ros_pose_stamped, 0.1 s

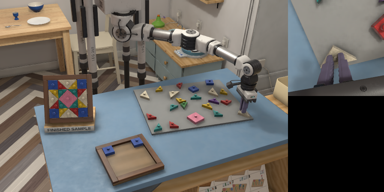R 821 389 38, 0 0 -100, -98 21 0, 11. Base. Camera 1810 -553 936, -77 33 -54, 39 92 1
pose: {position: {x: 0.8211, y: 0.3886, z: 0.0382}, orientation: {x: -0.629, y: 0.778, z: 0.002, w: 0.001}}
gripper: {position: 0.0106}
base: {forward: 0.0000, left: 0.0000, turn_left: 0.000}

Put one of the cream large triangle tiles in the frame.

pose: {position: {x: 0.8207, y: 0.3861, z: 0.0532}, orientation: {x: -0.629, y: 0.778, z: 0.003, w: 0.000}}
gripper: {position: 0.0000}
base: {forward: -0.0002, left: 0.0002, turn_left: 0.000}
